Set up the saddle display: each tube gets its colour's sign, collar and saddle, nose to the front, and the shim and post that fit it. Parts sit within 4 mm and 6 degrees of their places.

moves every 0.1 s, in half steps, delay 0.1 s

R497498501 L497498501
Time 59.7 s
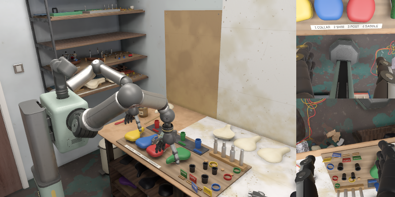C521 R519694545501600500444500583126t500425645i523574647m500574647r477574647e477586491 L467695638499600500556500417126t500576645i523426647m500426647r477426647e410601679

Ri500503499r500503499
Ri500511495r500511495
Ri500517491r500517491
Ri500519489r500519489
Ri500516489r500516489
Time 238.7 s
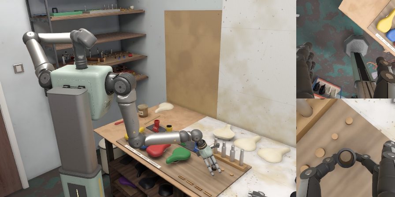C521 R590742586547588494493497400025t500479644i523584643m500521646r477581644e474690581 L373628711500600500595500469126t500576645i523426647m500426647r477426647e310549673

R463436566500484500500e484502479
R455462580500484500500e485500477
R454478586502484501500e488498477
R452488590502484501500e496498475
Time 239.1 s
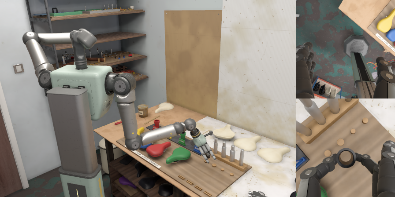C521 R582730602547588499506496400025t500479644i523583643m500521646r477578645e470691576 L373628711500600499595500469126t500576645i523426647m500426647r477426647e310549673

R451494592500484500500e504498474
R451498592500484500500e512496479
R451496592502484501500e520494482
R451496592502484501500e529494487
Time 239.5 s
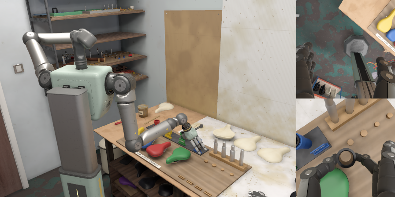C521 R571729622547588505518496402025t500479644i523583643m500521646r477578645e470690570 L373628711500600500595500469126t500576645i523426647m500426647r477426647e310549673

R451496592500484500500
R451498592500484500500
R452498590502484501500
R451496592502484501500
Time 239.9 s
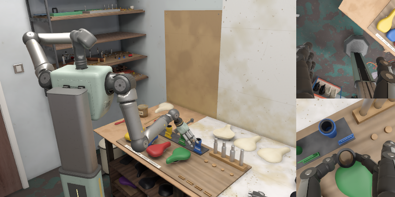C521 R561729643546588510529496404025t500479644i523583643m500521646r477578645e479688567 L373629711500600499595500469126t500576645i523426647m500426647r477426647e310549673

R451494592500484500500
R451494592500484500500
R452496590502484501500
R451496592502484501500
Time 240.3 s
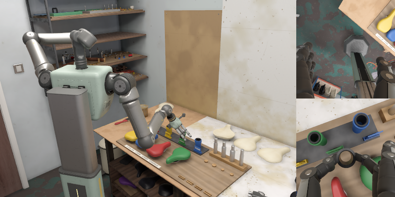C521 R550728664545588515540495409025t500479644i523583643m500521646r477578645e488687573 L373629711500600499595500469126t500576645i523426647m500426647r477426647e310549673

R452494590500484500500
R452494590500484500500
R450496589502484501500
R449496591502484501500
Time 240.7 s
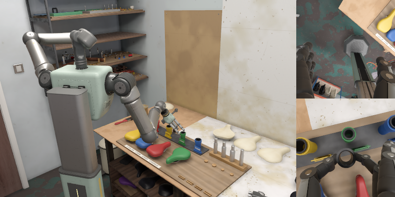C521 R540728684543588520551495414025t500479644i523583643m500521646r477578645e493686586 L373629712500600500595500469126t500576645i523426647m500426647r477426647e310549673

R451494592500484500500
R451494592500484500500
R452496590502484501500
R451494592502484501500e481486572
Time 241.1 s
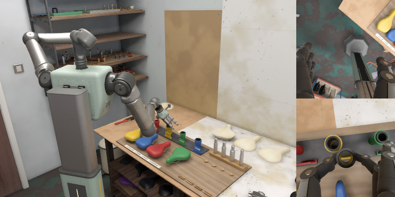C521 R529727705540588525561495421025t500479644i523583643m500521646r477578645e492684601 L373629712500600500595500469126t500576645i523426647m500426647r477426647e310549673

R450494589500484500500
R452496590500482500500
R452498590500482500500
R455500585502484501500
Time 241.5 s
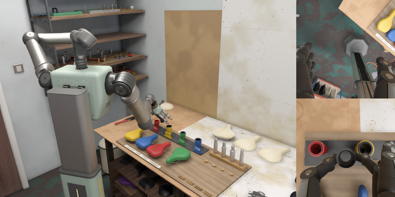C521 R518727726536588530571495429025t500479644i523583643m500521646r477578645e487680618 L373629711500600500595500469126t500576645i523426647m500426647r477426647e310549673

R458502575503484499500
R468506558501484498500
R478512541500484500500
R488512521502488501500
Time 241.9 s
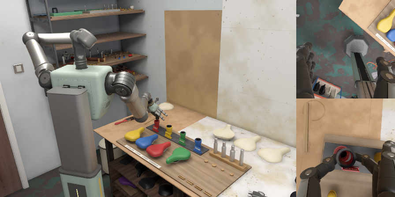C521 R509729742533588534579494438025t500479644i523583643m500521646r477578645e481674632 L373629712500600499595500469126t500576645i523426647m500426647r477426647e310549673

hold
R499500497
hold
hold
hold
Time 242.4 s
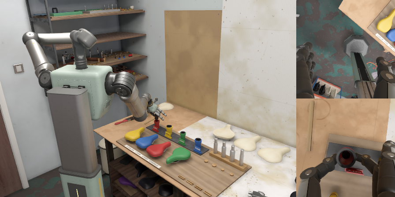C521 R508730744531588536581495441025t500479644i523583643m500521646r477578645e479673634 L373629711500600499595500469126t500576645i523426647m500426647r477426647e310549673

hold
R504498498
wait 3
R502500497
R503504495498500499500
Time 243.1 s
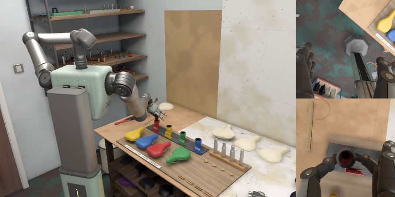C521 R508730744531588536581495441025t500479644i523583643m500521646r477578645e479673634 L373629712500600499595500469126t500576645i523426647m500426647r477426647e310549673

R503506495
R502508497498500499500
R501508498
R499508497
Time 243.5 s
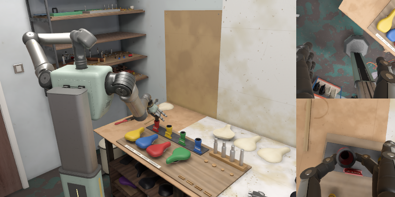C521 R509732744532588534581493441025t500479644i523583643m500521646r477578645e479673634 L373629712500600499595500469126t500576645i523426647m500426647r477426647e310549673

R499508497
R499510497
R501508498
R502510497
